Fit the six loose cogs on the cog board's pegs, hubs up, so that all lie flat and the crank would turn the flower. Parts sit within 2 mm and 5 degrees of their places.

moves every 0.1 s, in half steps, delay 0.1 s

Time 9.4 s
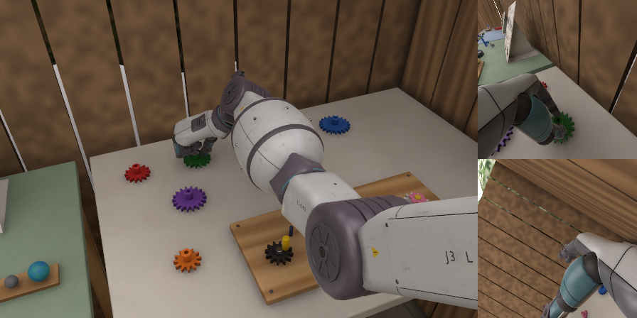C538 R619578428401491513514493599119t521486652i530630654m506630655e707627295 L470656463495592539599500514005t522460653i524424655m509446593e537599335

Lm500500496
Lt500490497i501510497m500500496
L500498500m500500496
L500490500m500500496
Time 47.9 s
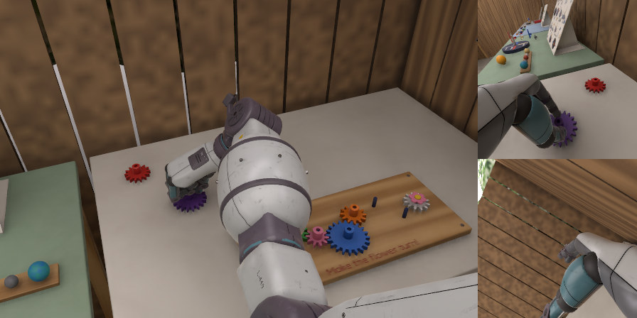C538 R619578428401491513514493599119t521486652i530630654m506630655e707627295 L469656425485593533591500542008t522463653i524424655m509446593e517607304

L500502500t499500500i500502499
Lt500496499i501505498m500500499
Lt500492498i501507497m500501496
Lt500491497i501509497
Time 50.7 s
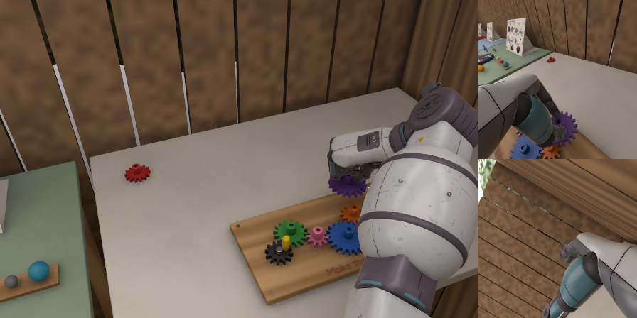C538 R619578428401491513514493599119t521486652i530630654m506630655e707626295 L557638415505593536599500485006t521462653i524427655m509444579e531619291

L566522493500518498500t503492498
L538526495500514498500
L516524498500510498500
L504514499
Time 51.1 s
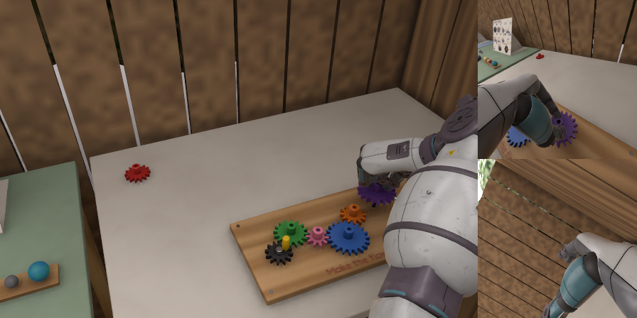C538 R619578428401491513514493599119t521486652i530630654m506630655e707626295 L569643413509593534597500474006t522462653i524427655m509444579e535621290

hold
hold
hold
hold
L498502500503498503500
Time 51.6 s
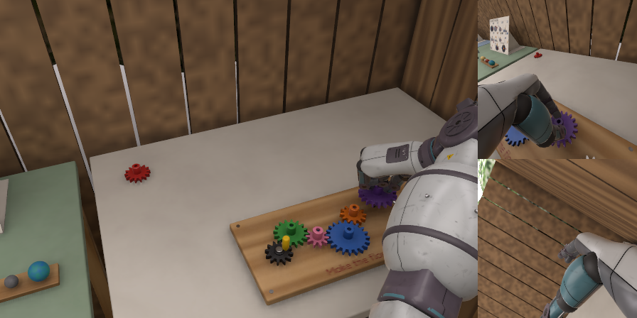C538 R619578428401491513514493599119t521486652i530630654m506630655e707626295 L570644413510593534596499473006t522462653i524427655m509444579e535621289

L500506500505496505500
L500510500
L500510500
L500508500
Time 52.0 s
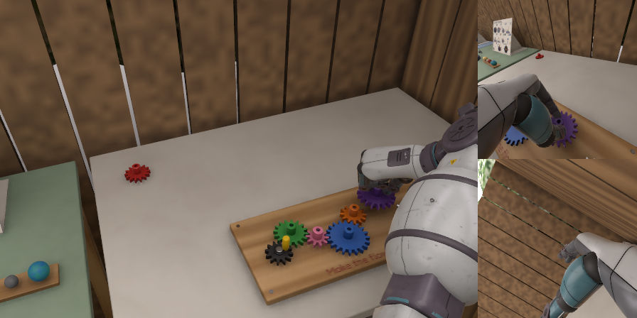C538 R619578428401491513514493599119t521486652i530630654m506630655e707626295 L569645414508593536597502475006t522462653i524427655m509444579e536621289

L500510500
L500510500e496500501
L500510500e496498501
L500510500e498500498
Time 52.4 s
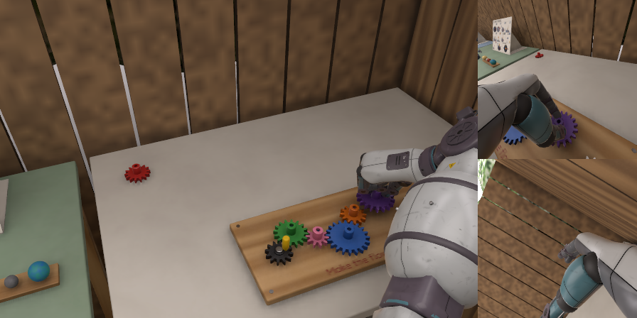C538 R619578428401491513514493599119t521486652i530630654m506630655e707626295 L569647414508593536597502475006t522462653i524427655m509444579e536621288

L500508500e502500498
L500512498500498500500e502502498
L500508500
L500510500
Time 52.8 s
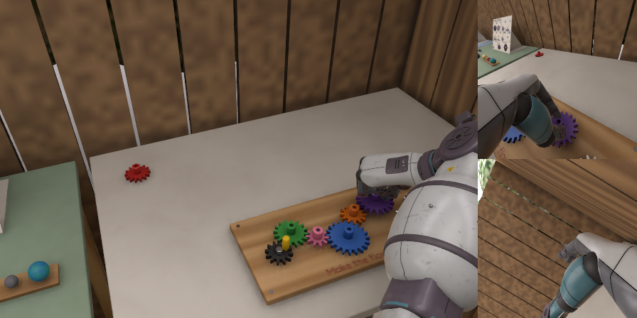C538 R619578428401491513514493599119t521486652i530630654m506630655e707627295 L569649414508593537597502475006t522462653i524427655m509444579e536621288

L500510500
L500510500
L500510498
hold
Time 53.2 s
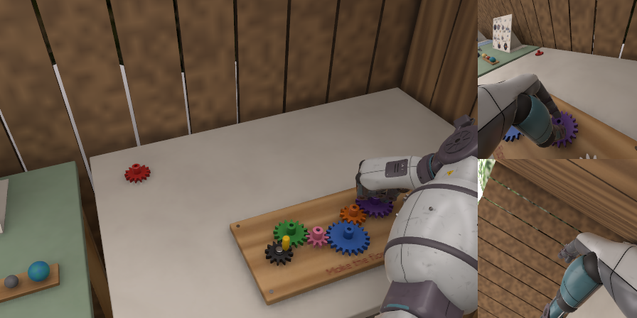C538 R619578428401491513514493599119t521486652i530630654m506630655e707627295 L569652414507593537597502476006t522462653i524427655m509444579e536622288

hold
L500500500
hold
Lt500494498i501506498
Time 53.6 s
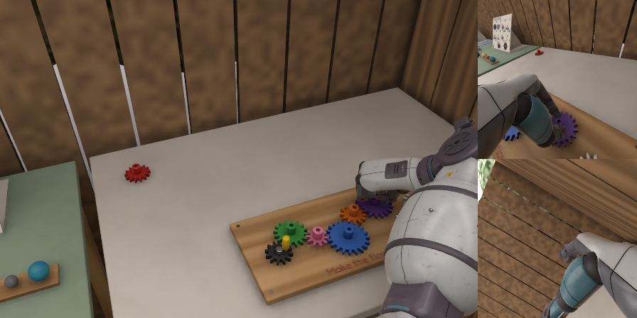C538 R619578428401491513514493599119t521486652i530630654m506630655e707627295 L569652414507593537597502476006t523462653i524427655m509444579e536622287

Lt500498500i500502500
L500498500t500501500i500499500
hold
Lt500501500i500499500
Li500499500
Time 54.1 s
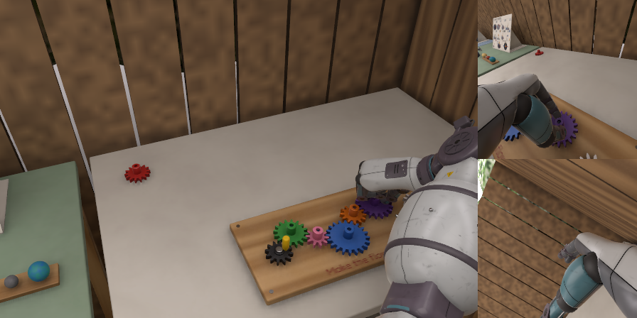C538 R619578428401491513514493599119t521486652i530630654m506630655e707627295 L569652414507593537597502476008t522463653i524426655m509444579e536622287

L500498500t500503500i499497500
L500490500t500505500i499493500m500501503
L498482500i499493500m500501504
L486470503500494500500m500502509
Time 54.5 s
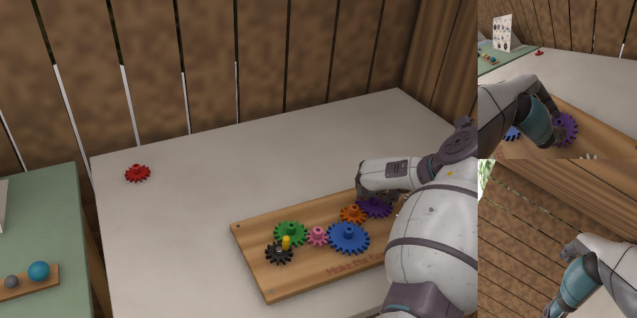C538 R619578428401491513514493599119t521486652i530630654m506630655e707627295 L569651413507593537597502476012t522466653i523423655m509444579e536622287

L469464507500488500500t500499500m500501505
L440470518500486500500t500501500i500497500m500503506e481488517
L411484524500486500500m500501504e469484515
L394494528500484500500t499501500m500501504e466484512
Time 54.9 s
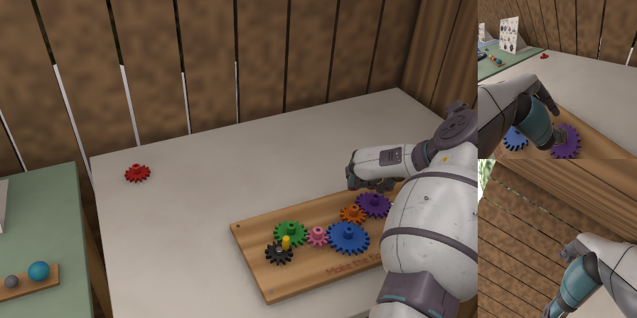C538 R619578428401491513514493599119t521486652i530630654m506630655e707626295 L563645415505593537598502482016t522468653i523417655m509446587e535621290

L392500529500484500500e469486509
L392498529500484500500m500499502e468482513
L394498528500484500500e470482513
L392500529502484502500e473482514
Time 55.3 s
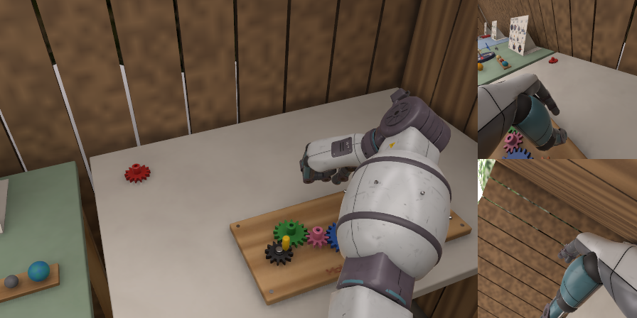C538 R619578428401491513514493599119t521486652i530630654m506630655e707626295 L540644421501593538600501493017t521469653i523415655m509447591e528617292

L392502529502484502500m499499501e473482516
L392500529500484500500e474482522
L392498529500484500500e477480524
L394500528500484502500e477480526
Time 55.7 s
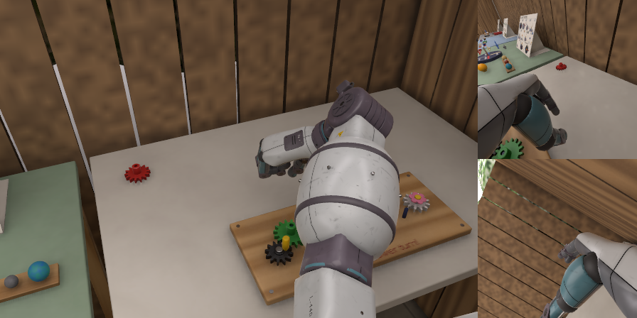C538 R619578428401491513514493599119t521486652i530630654m506630655e707626295 L517644427497592538600501505018t521469653i523415655m508446592e522613296

L394496530502484502500e478476530
L394502528502484500500e480478531
L392498531502484500500e481474535
L392500529500486502500e482472539
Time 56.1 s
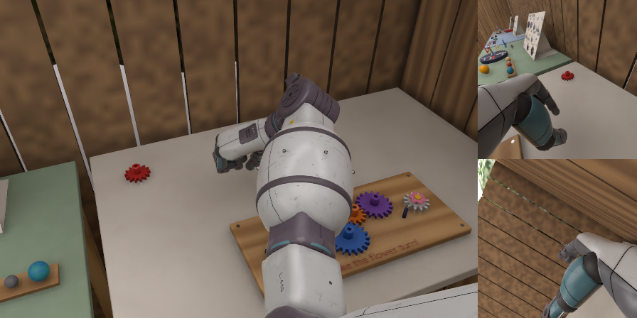C538 R619578428401491513514493599119t521486652i530630654m506630655e707626295 L494644433493592538599501516018t521469653i523415655m508446592e517608302

L392498529500486502500e483470541
L394500528500484502500e484468545
L394500530502484502500e485464551
L394500530502484502500e488460554
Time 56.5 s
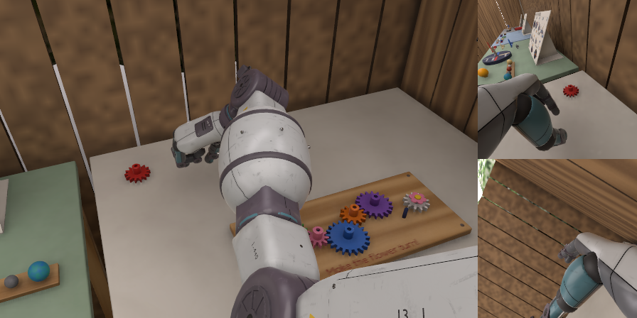C538 R619578428401491513514493599119t521486652i530630654m506630655e707626295 L471644439489592537596500527018t521469653i523415655m508446592e514602311

L392498531502484502500e489452560
L396504530500484502500e492448565
L400508529500484502500
L421520524500486502500
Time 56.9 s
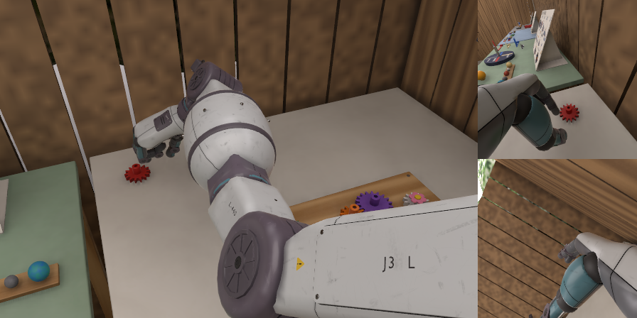C538 R619578428401491513514493599119t521486652i530630654m506630655e707626295 L448644445485592536592500538018t521469653i523415655m508446592e511592324

L444528517500486502500
L471530509500488502500
L489522505
L500514502500498502500
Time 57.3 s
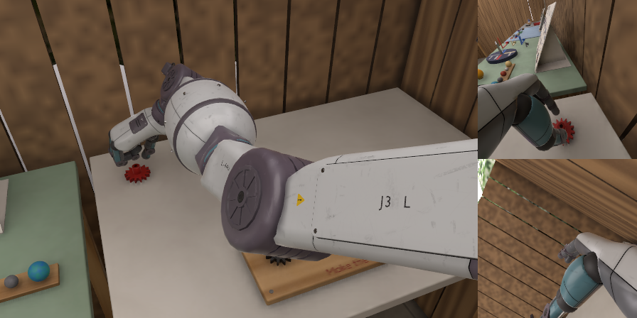C538 R619578428401491513514493599119t521486652i530630654m506630655e707627295 L434649448482592534588500547018t521469653i523415655m508446592e513582337

hold
hold
hold
L498512500500498500500
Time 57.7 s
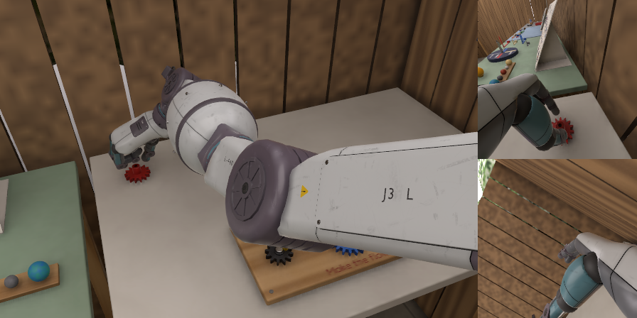C538 R619578428401491513514493599119t521486652i530630654m506630655e707626295 L434651449481592534588500548018t521469653i523415655m508446592e514581338

L497522503t500498500i500503500
L498524502t500495500i500506500
L500518502i500506500
L500512500t500496500i501507500
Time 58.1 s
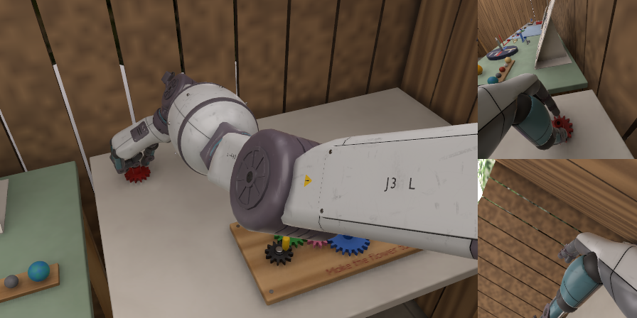C538 R619578428401491513514493599119t521486652i530630654m506630655e707626295 L434655449481592534587500549014t521466653i523419655m508446592e515579341

L500506500t500496500i501507500
Lt500496500i501507500
L500502500t500496500i501507500
L500502500t500499500i500503499
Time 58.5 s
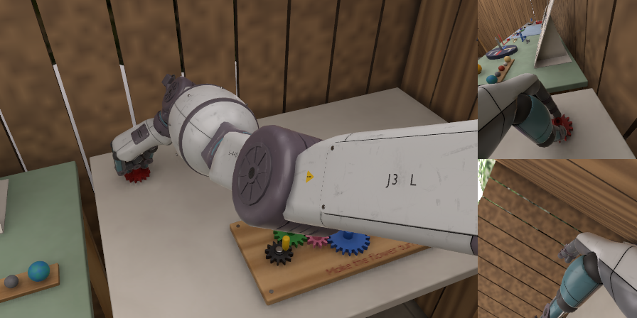C538 R619578428401491513514493599119t521486652i530630654m506630655e707626295 L433656449481592534587500549006t522462653i524425656m508446593e515579342

Lt500496499i500506498m500500499
Lt500492497i501509496m501500496
Lt501490497
Lt501489497i502510497m500500496
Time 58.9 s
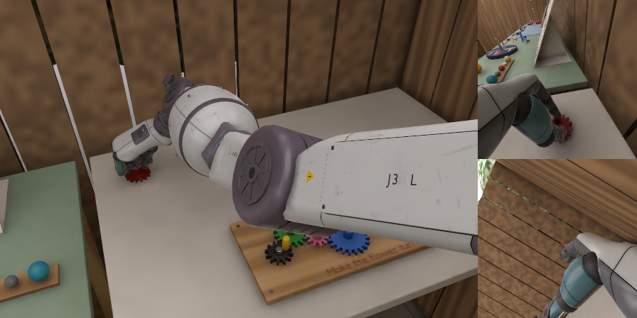C538 R619578428401491513514493599119t521486652i530630654m506630655e707626295 L433656449481592534587500549005t521462653i524428655m509446590e516579342

Lm500500496
Lm500500496
L500492500m500500496
L500480500
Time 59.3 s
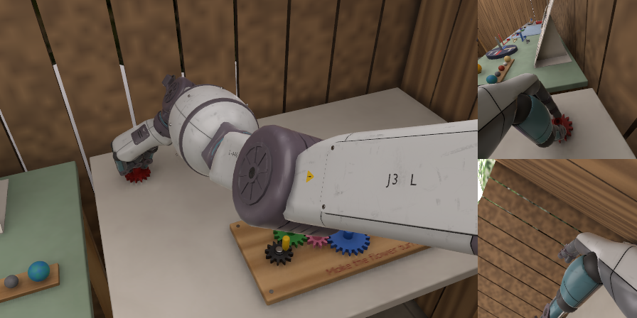C538 R619578428401491513514493599119t521486652i530630654m506630655e707626295 L434656449481592534587500549005t522462653i525427655m509446585e516579342

L502460500500506500500t501490498m500500496
L509442496500512500500
L530430489500516500500m500500496
L555430481502516500500
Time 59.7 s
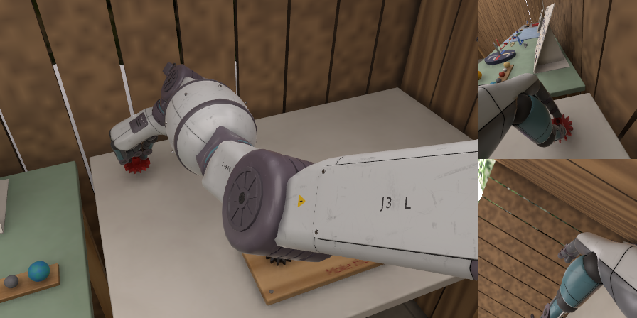C538 R619578428401491513514493599119t521486652i530630654m506630655e707626295 L435646449482592535590501544005t522461653i525427655m509446581e513583336

L583454475500516500500m500499498e485552423
L598478470500516498500e494550428
L606498470500518498500e503548434
L606498470500516498500e509544439
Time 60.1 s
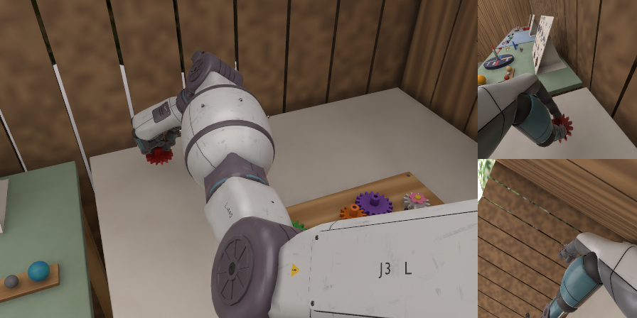C538 R619578428401491513514493599119t521486652i530630654m506630655e707627295 L453638443486592537594501533005t522461653i525427655m509445579e510594320

L605502468500516498500e512540446
L607504467498516498500e513536450
L606500470500516498500e514532454
L606502470500516498500e515530458
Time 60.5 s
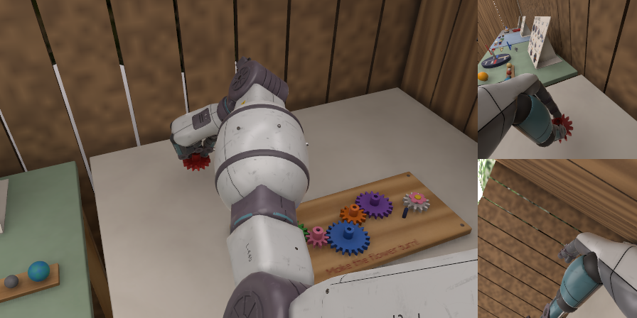C538 R619578428401491513514493599119t521486652i530630654m506630655e707626295 L476638437490592539598501522005t522461653i525427655m509445579e512602308

L605504468498518498500e515528460
L608500469498518498500e518524463
L608500469500516498500e519522467
L608502469500516498500e520522471
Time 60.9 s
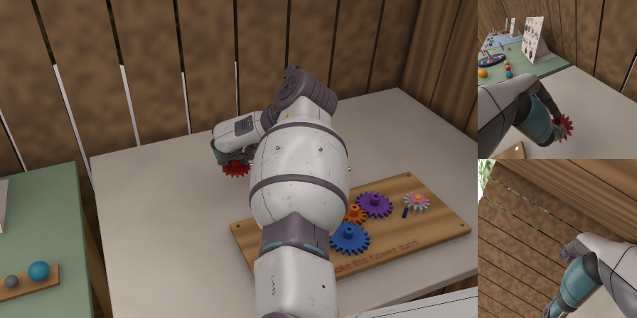C538 R619578428401491513514493599119t521486652i530630654m506630655e707626295 L498638430496592539599501510005t522461653i525427655m509445579e515608299

L608506469498516500500e520522473
L606502472500516500500e523520476
L606498472500516498500e524518478
L608502469500516498500e524520480
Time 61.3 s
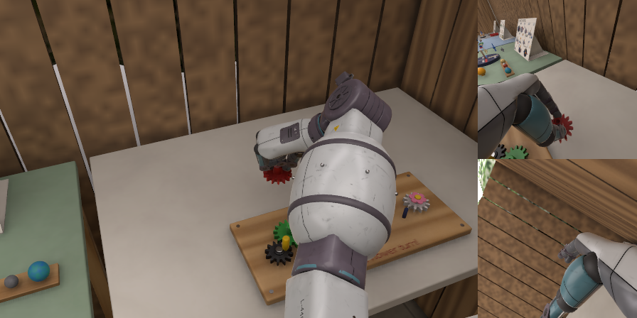C538 R619578428401491513514493599119t521486652i530630654m506630655e707626295 L521638424500592540600501499005t522461653i525427655m509445579e520613293

L606502470500516498500e527520482
L608502469498516498500e527518486
L606498472500516500500e528514489
L606502470500516500500e530516489
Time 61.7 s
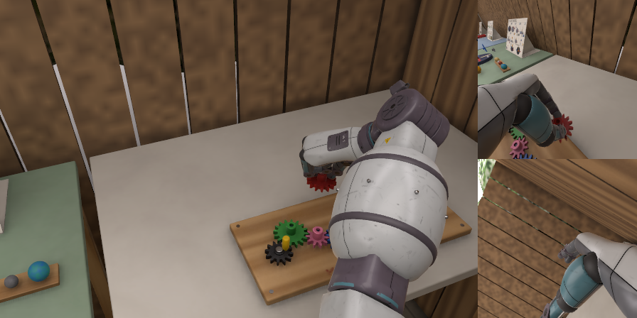C538 R619578428401491513514493599119t521486652i530630654m506630655e707627295 L544638418505592539599501487005t522461653i525427655m509445579e525617289

L605504468500516498500e532516489
L604500470500516498500e531516493
L604500472500518500500e534514496
L602508471498518500500e534514494
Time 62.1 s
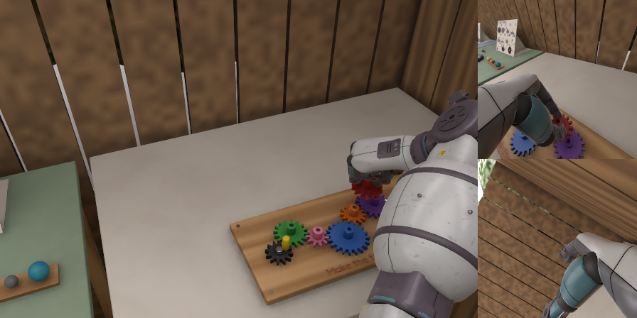C538 R619578428401491513514493599119t521486652i530630654m506630655e707626295 L566638411509592538597500476005t522461653i525427655m509445579e532620287

L584514475500516498500e525510492
L562522482500514498500e514506489
L534526488500510498500
L514520497500508500500
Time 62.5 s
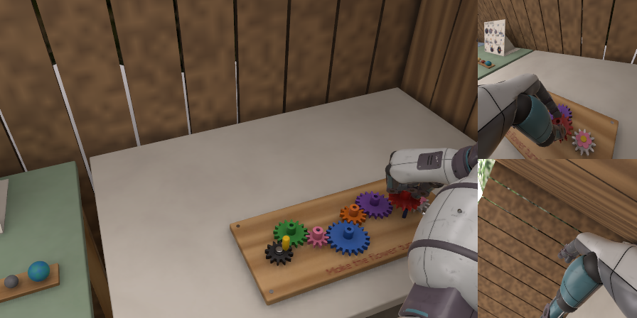C538 R619578428401491513514493599119t521486652i530630654m506630655e707626295 L583642407513592537594501465005t522461653i525427655m509445579e537622286

L504516499
L500506500
L500500500500500498500
hold
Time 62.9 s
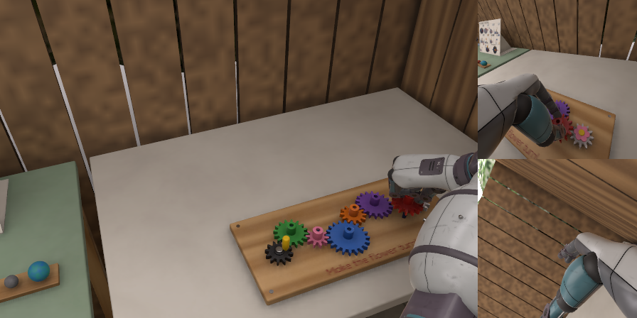C538 R619578428401491513514493599119t521486652i530630654m506630655e707626295 L584644407514592536593501463005t522461653i525427655m509445579e537622285

hold
hold
L499500496498502498500
L499504494498506498500
L497506495
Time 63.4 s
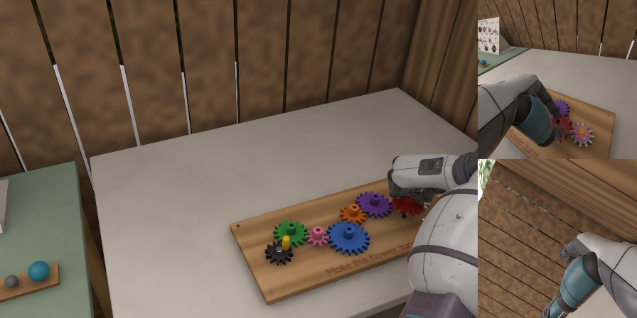C538 R619578428401491513514493599119t521486652i530630654m506630655e707626295 L584645406515592535592499462005t522461653i525427655m509445579e537622284

L500510498
L502510500t502490497
L502510500
L500510500
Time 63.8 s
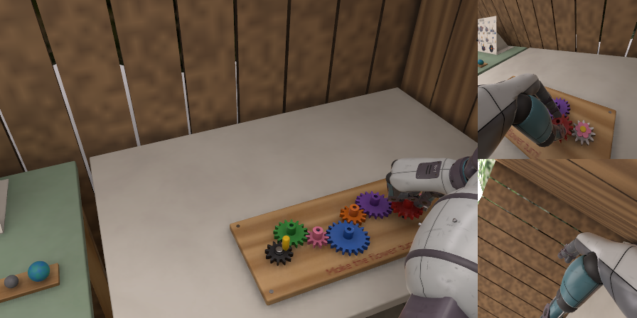C538 R619578428401491513514493599119t521486652i530630654m506630655e707626295 L584647406516592535592499460005t522461653i525427655m509445579e536622283

L500510500
L500510500
L500508500
L500510500
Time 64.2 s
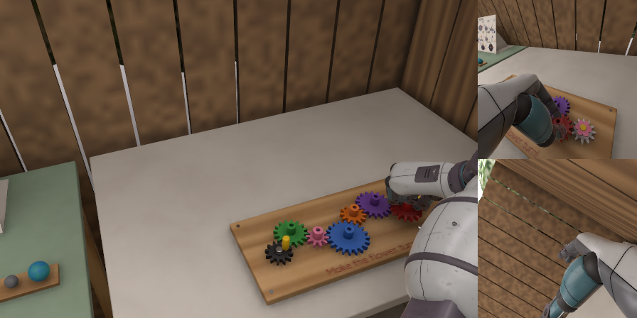C538 R619578428401491513514493599119t521486652i530630654m506630655e707626295 L583649406516592535592499461005t522461653i525427655m509445579e536622282

L500510500
L500510500
L500508500e497498503
L500510500
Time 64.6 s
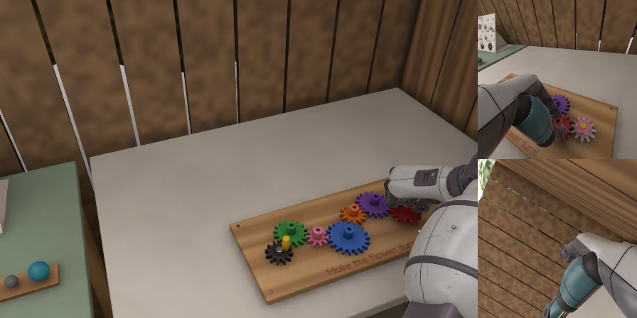C538 R619578428401491513514493599119t521486652i530630654m506630655e707626295 L583651406516592535592499460005t522461653i525427655m509445579e536623282

L500510500
hold
L500500500
hold
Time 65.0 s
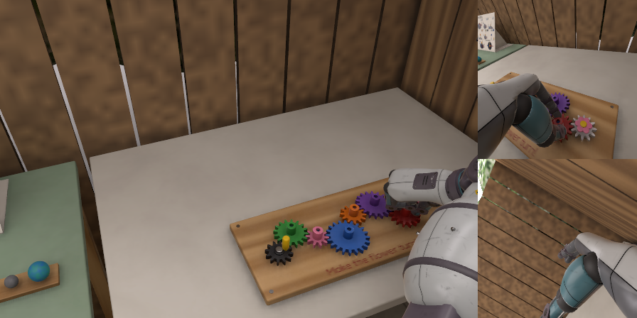C538 R619578428401491513514493599119t521486652i530630654m506630655e707626295 L584652406516592535592499460005t522461653i525427655m509445579e536622282

hold
Lt500495499i500505499
L500498500t500499500i500501500
Lt500501500i500499500
hold
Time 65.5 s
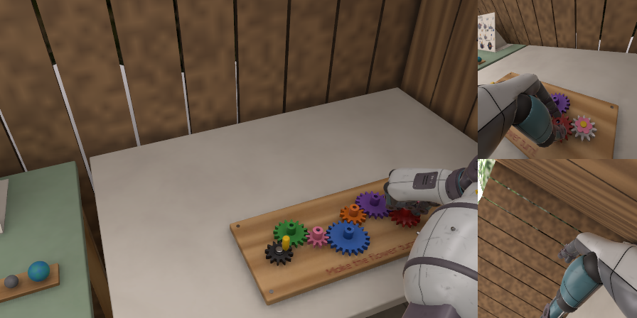C538 R619578428401491513514493599119t521486652i530630654m506630655e707626295 L583652406516592535592499460006t522462653i524426656m509445579e536622282

Lt500501500i500499500
L500498500t500501500i500499500
L500492500t500505500i499495500m500500501
L498482500t500506500i499491499m500500502
L496468499498496500500i499493499m500501509
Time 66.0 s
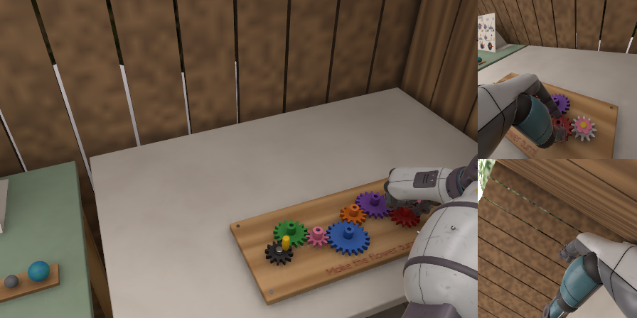C538 R619578428401491513514493599119t521486652i530630654m506630655e707626295 L583651406516592535592499460012t522466653i524423655m509445579e536622282

L491456496498492500500t500499500i500499500m500501506
L473446490500490500500t499501500i499498500m500500508e492496508
L451442484500488502500t500504500i499495500m500500503e474490502
L434444480500488502500t500508500i499492500m500500503e466488493
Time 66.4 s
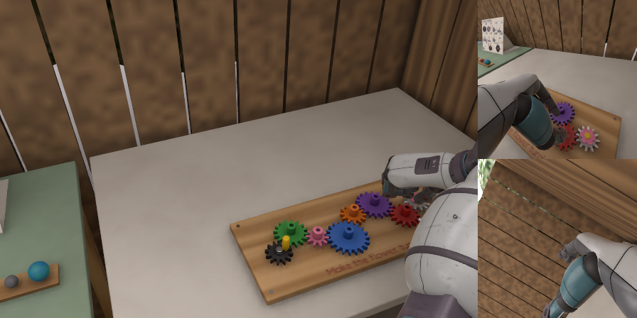C538 R619578428401491513514493599119t521486652i530630654m506630655e707626295 L579641404514592536594499466016t522468653i523418655m509446588e536622283

L427448478498490500500t500506500i499494500m500500503e462488486
L424456474498490500500t500502500e459488483
L427456476498488502500m500500503e462486484
L438462479498488502500e471488488
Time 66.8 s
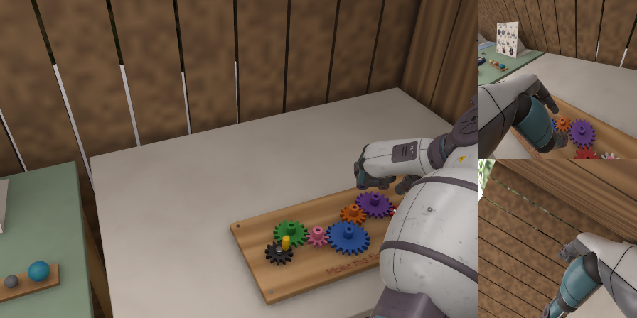C538 R619578428401491513514493599119t521486652i530630654m506630655e707626295 L564630399511593536596499473026t522474653i522411655m509446591e528620280

L449468485500490502500e480490492
L467482489500492500500e487496495
L478488495e492498500
L489494498498498502500e497498503
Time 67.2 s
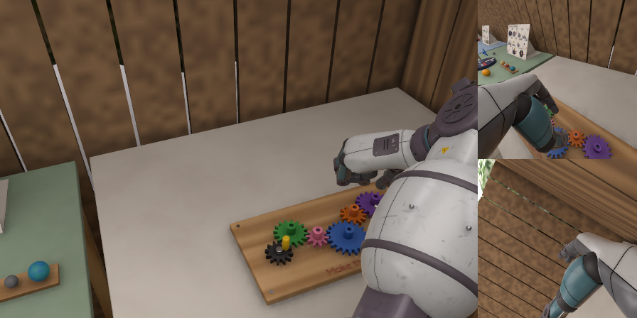C538 R619578428401491513514493599119t521486652i530630654m506630655e707626295 L555625396508592537598499480025t522474653i522410655m509446592e523618278

hold
hold
hold
hold
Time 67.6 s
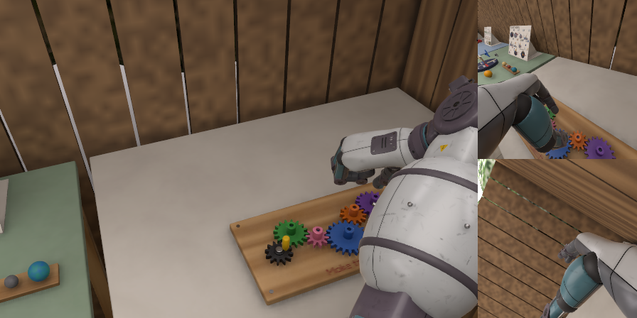C538 R619578428401491513514493599119t521486652i530630654m506630655e707626295 L554624396507593537598500480025t522474653i522410655m509446592e522617278

hold
L500488500
L499474496
L494460483
L488454464
